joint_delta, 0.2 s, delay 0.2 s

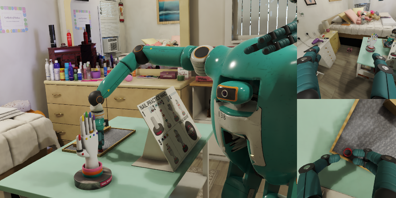R joints 62 92 -89 83 -75 52 -63, 377 -576 30, 1 0 -100, -46 -89 0, 27, tips 0 -23 130, 12 21 130, -12 21 130. L joints 24 81 42 139 -79 68 -74, 355 230 509, 73 -57 -37, -65 -74 -15, 126, tips 0 75 145, 12 -74 147, -12 -74 147. Torso joints 476. Base. Camera 969 648 564, -57 -79 -23, -80 59 -5

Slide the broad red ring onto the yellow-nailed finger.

R509482468485507481496497t500502499i500500500m500498500 L498499494500497498499500 T501 B500500500
